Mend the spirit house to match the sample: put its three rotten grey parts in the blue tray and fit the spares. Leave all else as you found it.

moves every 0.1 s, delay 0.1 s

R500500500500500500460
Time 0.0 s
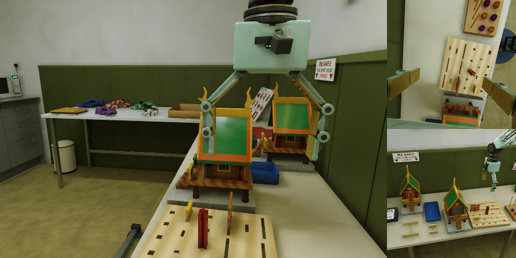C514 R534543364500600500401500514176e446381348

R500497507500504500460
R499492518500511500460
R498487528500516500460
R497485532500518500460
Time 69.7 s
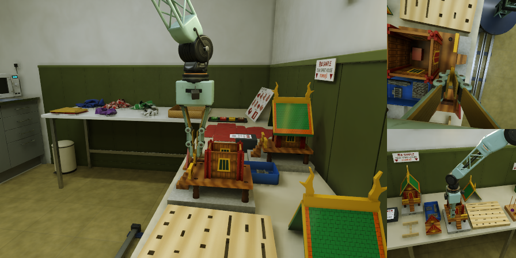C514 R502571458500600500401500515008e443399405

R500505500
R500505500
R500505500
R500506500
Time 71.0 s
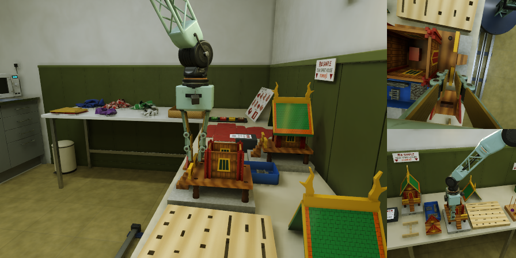C514 R502575458500600500401500515020e445401407

R500471500
R499465500500501500500
R500472502500504500500
R501481507500511501500
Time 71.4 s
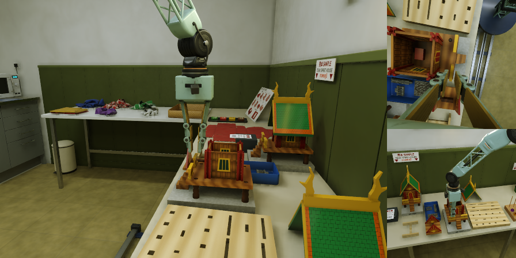C514 R502565458500600500401500516020e441396403

R502487512500517501500
R504495516500519500500
R503499518499519500500
R503500518500519500500
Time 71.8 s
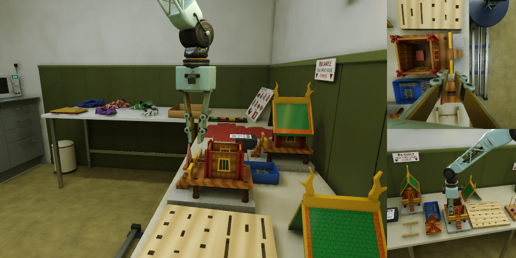C514 R503559463500600500408500539020e439396404

R503501519500519500500
R503501518501519500500
R503502519501519500500
R503502517501519500500
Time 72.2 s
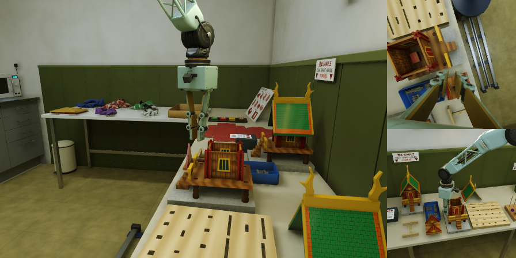C514 R504559470500600499420500561020e440398408

R502503518500520500520
R503504518501519500500
R503504518501519499500
R503502517501519499500
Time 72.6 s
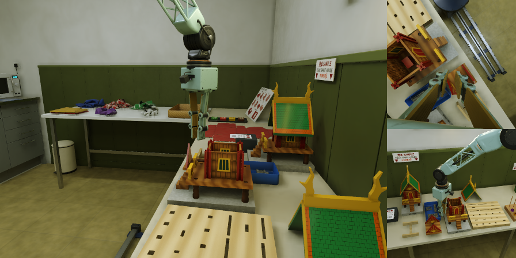C514 R505561478499600499441500581028e441402412

R502503518500519500500
R503505518500519500500
R503506518501519500500
R503505517501519499500
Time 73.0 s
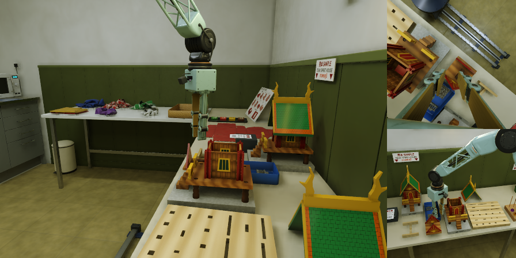C514 R506562485499600499466501594040e442406417

R503506517501519499500
R502507517501519500500
R502508515501519500500
R503510512501516500500
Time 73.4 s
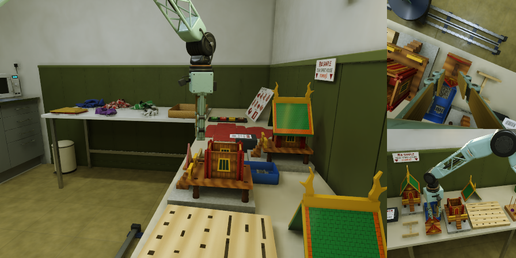C514 R507565493499600499497501600040e444412423

R501510508501513499500
R501506504501509499500
R500503502501505500500
hold
